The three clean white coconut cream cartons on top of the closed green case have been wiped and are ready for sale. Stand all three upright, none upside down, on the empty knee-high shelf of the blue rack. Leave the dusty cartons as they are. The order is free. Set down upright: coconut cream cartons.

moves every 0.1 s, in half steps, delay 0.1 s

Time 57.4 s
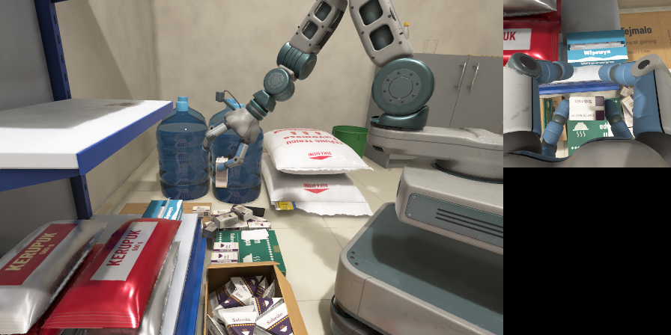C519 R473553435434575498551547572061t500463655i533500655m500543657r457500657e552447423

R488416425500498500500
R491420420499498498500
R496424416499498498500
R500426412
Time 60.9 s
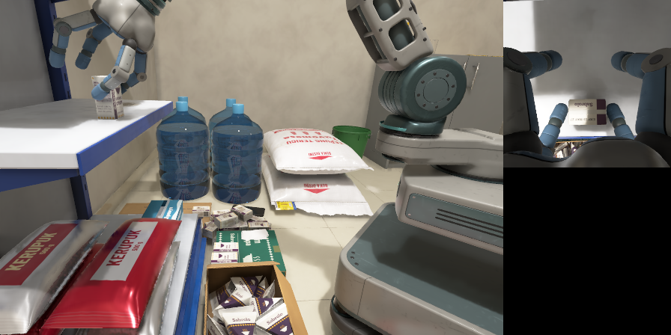C519 R424503385436576494549547574092t500445658i554500658m500555658r445500658e538451389

hold
hold
R510498502t500488500i512500500m500512500r488500500
R521496503t500476500i524500500m500524500r476500500
R537492503t500477500i524500500m500524500r476500500
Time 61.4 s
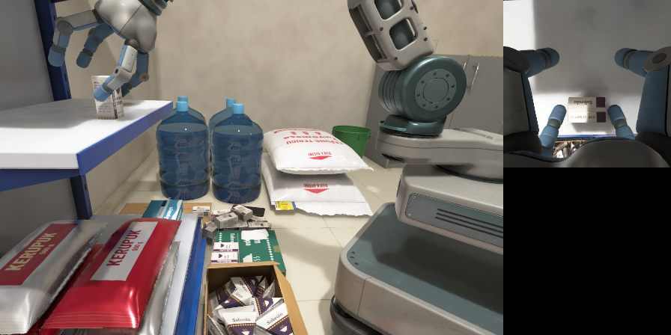C519 R426503386435576494549547574106t500437658i562500658m500562658r438500658e539451389

R554492504r485500499
R572490506
R589494508
R599502507
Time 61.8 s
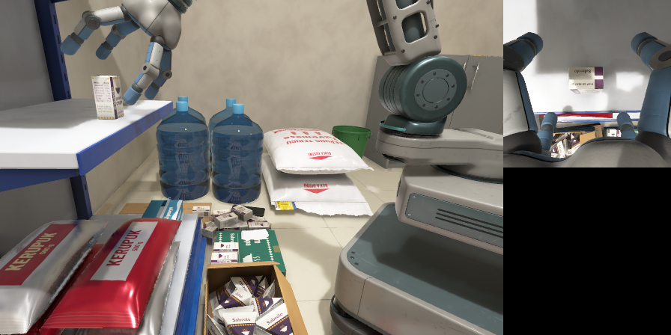C519 R440501387435576494548547574145t500418658i582500658m500582658r418500657e554442389

R601512510
R597528508
R591546511
R578564514502502496500
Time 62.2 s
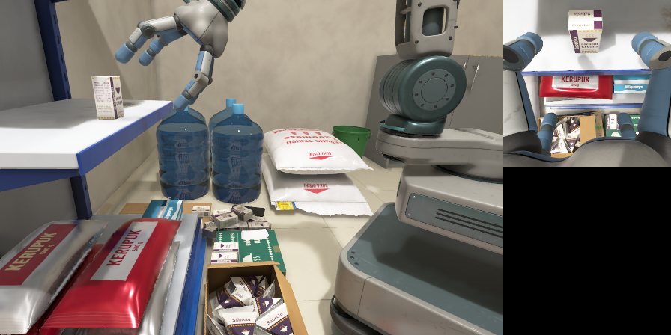C519 R459505388435575494548548574145t500418658i582500658m500582658r418500657e569438388

R564576521505502493500
R548586530511502488500
R535588544515504484500
R523590551517506480500
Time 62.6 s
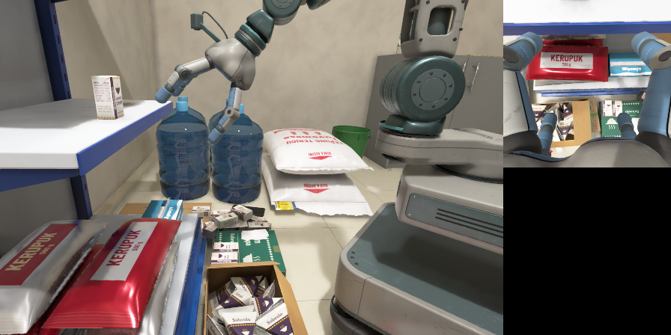C519 R472524395440580501553539576145t500418658i582500658m500582658r418500657e574438388

R516590558518508479500
R511590562520508477500
R513590563523508477500
R513590563523508477500
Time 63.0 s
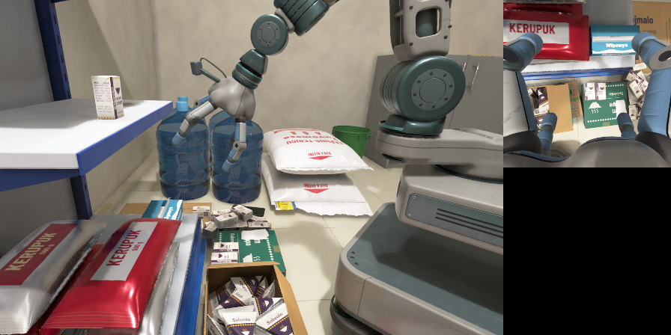C519 R475541407452587513560522577145t500418658i582500658m500582658r418500657e564439389

R511590562523506477500
R509590562523506477500
R509590562523508477500
R510590560521508479500
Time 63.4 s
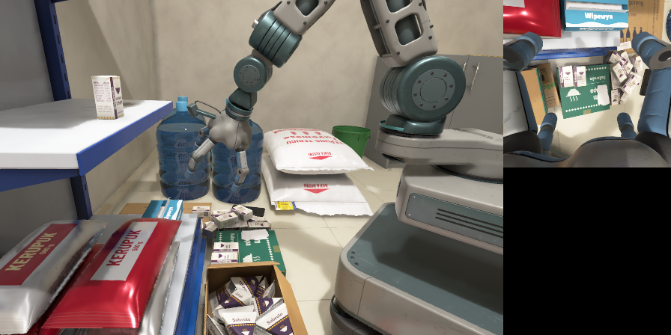C519 R478560421468590530566499575145t500418658i582500658m500582658r418500657e546446391

R511590562521508479500
R510592563523506480500
R509592562523506480500
R509594556520506480500
